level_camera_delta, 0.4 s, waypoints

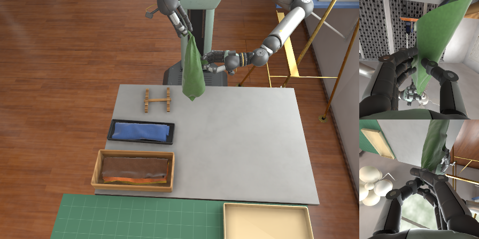R -5 659 823, 51 79 -34, 5 37 93, 0, tips 0 -2 143, 23 -8 143, 0 11 150, -23 -5 143. L 83 857 841, -99 12 -2, 2 -1 -100, 8, tips 0 13 145, 23 -11 146, 0 -13 146, -23 -12 146. Base. Camera 1870, -3 84 54, 100 4 0

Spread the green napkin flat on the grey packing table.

R500500500500500500501t500512493i500500500m500480492 L500500500500500500508t500505501i500495500m500496500r500496500 B500500500
